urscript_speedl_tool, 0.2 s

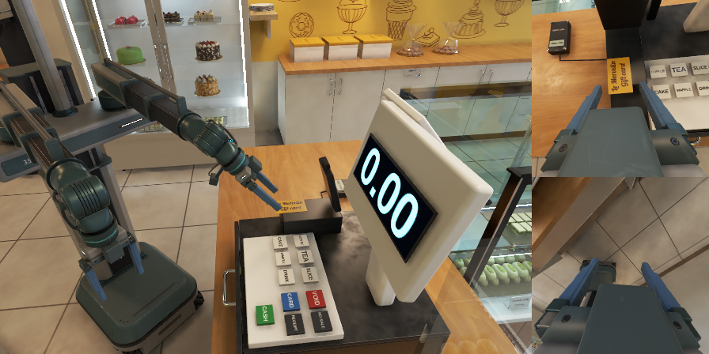R -341 590 477, 0 100 0, -64 0 -77, 80. L 10 537 706, 63 77 5, 9 -1 -100, 70. Camera 1654, -1 55 83, 100 3 0

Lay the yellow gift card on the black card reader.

speedl(in_tool([0.000, 0.000, 0.000, 0.00, 0.00, 0.00]), a=5) # right
rq_move(0) # right
speedl(in_tool([-0.022, -0.006, 0.012, 0.02, -0.18, 0.01]), a=5) # left
rq_move(32) # left
